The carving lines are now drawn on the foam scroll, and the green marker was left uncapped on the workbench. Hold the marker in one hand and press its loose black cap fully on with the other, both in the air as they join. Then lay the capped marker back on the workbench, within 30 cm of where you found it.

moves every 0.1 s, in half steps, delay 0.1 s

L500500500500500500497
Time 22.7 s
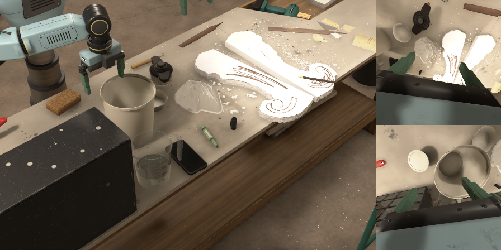C543 R440740549500600500575500566110e368696533 L508727637499600500574500567110e487684708

L505508490499500498500
L510518477496498495492
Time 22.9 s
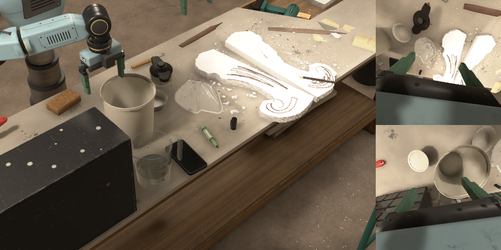C543 R440740549500600500575500566110e368696533 L508727637500600500574500567107e487684708

L518532459493496492500
L525542443492496490494
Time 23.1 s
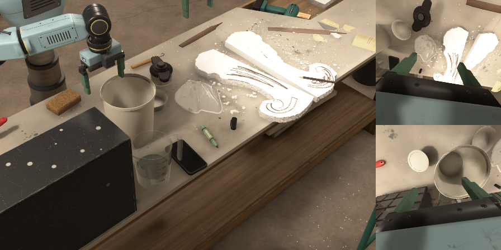C543 R440740549500600500575500566110e368696533 L509730634502600498574500568101e488685707

L531552430489494489500
L535556424488494485493
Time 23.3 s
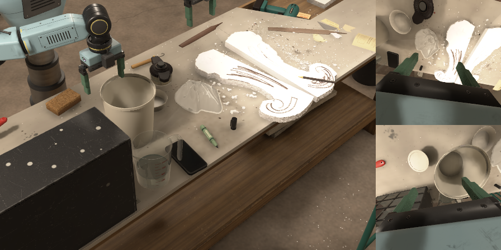C543 R440740549500600500575500566110e368696533 L512735627505600495573499569095e489685703

L536558422487494484500
L535560420485494484493
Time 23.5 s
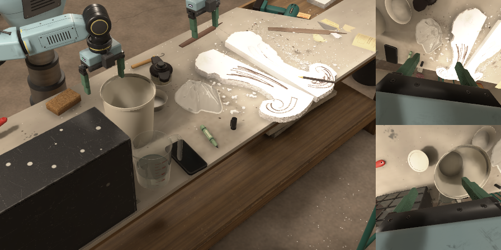C543 R440740549500600500575500566110e368696533 L516742618511599491571499571088e490686698

L535560420486494486500e510512438
L535560420486494486493
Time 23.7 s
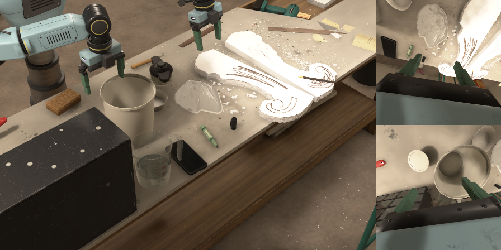C543 R440740549500600500575500566110e368696533 L519749610516598486569499572081e492688691

L535558420485494484500
L535560420487494484493
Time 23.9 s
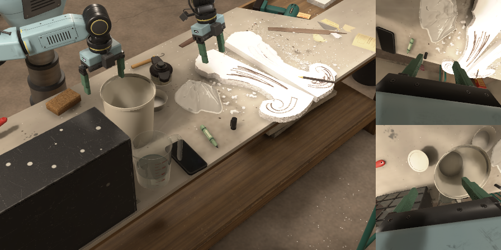C543 R440740549500600500575500566110e368696533 L523755601521596482567499574074e492689684

L537558419487494484500
L537558419485494484495
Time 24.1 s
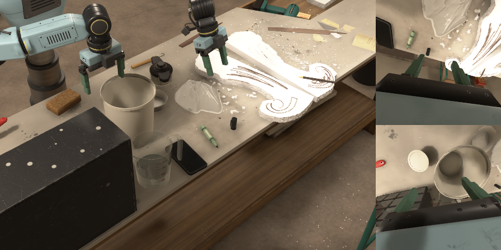C543 R440740549500600500575500566110e368696533 L526762592527594478566499575067e493693677

L535558424486494486500
L533558429489494487500
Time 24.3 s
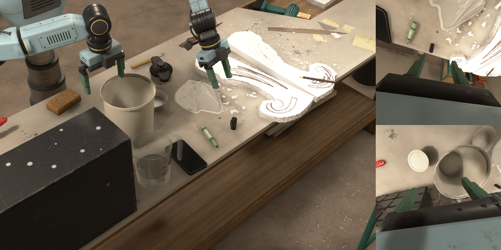C543 R440740549500600500575500566110e368696533 L530768583532591474564499577062e492697669

L529560443491496488500
L523562459493496492500
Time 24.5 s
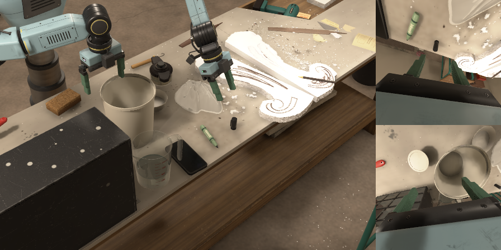C543 R440740549500600500575500566110e368696533 L533775576537589471562500578062e490701661

L518556476496498495500
L513546489499500496497
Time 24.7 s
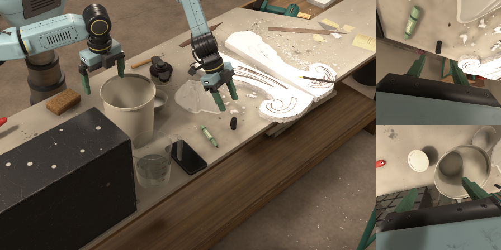C543 R440740549500600500575500566110e368696533 L535782572539587470561500579062e488706655

L507528495499500498497
L504512499
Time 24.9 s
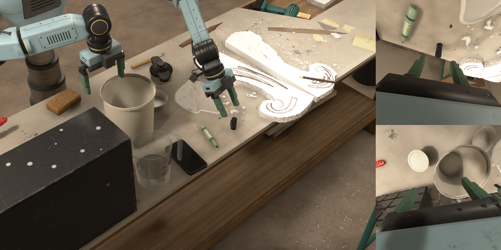C543 R440740549500600500575500566110e368696533 L537786571540587470561500579059e486710651

hold
hold
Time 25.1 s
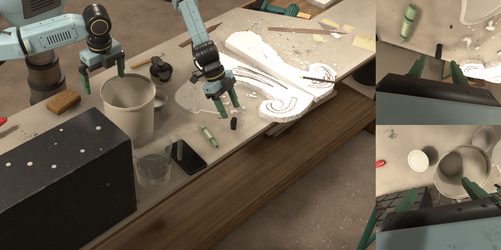C543 R440740549500600500575500566110e368696533 L537787571540587470561500579059e486711651

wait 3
L500500500
L501504497
L503508497500500500496
